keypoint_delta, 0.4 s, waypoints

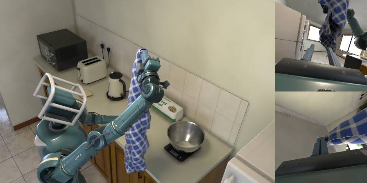R 37 449 921, -13 -28 95, -38 90 21, 2. L 15 1073 1109, 22 -31 -92, -97 -1 -23, 45. Camera 1321, 1 57 82, 100 -2 0

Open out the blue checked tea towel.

R501495499498505502502497500 L499496500503501499503501500
